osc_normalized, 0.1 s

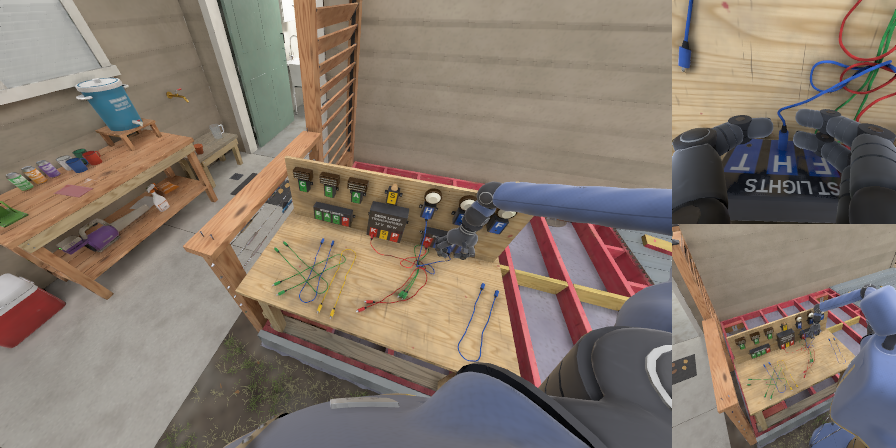R 615 -657 80, 5 -2 -100, 51 86 1, 25, tips 0 -25 159, 15 23 160, -15 23 160. Camera 135 -28 912, 68 -14 -72, -21 -98 -1

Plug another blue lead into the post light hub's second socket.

[-0.122, 0.004, 0.037, -0.003, 0.014, -0.051, 0.68, 0.000, 0.000, 0.000, 0.000, 0.000, 0.000, 0.000, 0.000, 0.000]
